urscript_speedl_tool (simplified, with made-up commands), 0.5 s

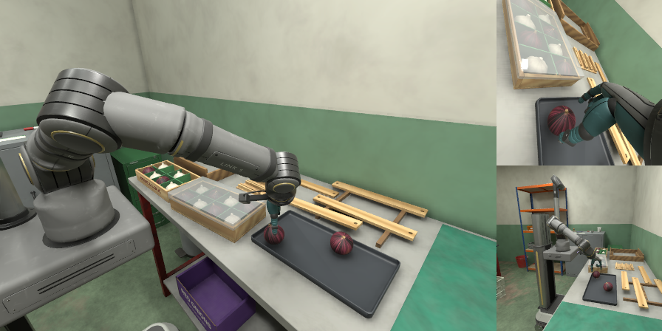R 53 372 510, 0 100 0, 9 0 100, 43, tips 13 1 105, 13 78 105, 5 36 62. Base. Camera 1204, -2 38 92, 100 4 0

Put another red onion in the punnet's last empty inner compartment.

speedl(in_tool([0.003, 0.001, 0.054, 0.05, -0.01, 0.02]), a=5)
rq_move(120)
set_thumb([0.000, 0.000, 0.000])
set_index([0.000, 0.000, 0.000])
set_middle([0.000, 0.000, 0.000])
set_base([0.000, 0.000, 0.000])
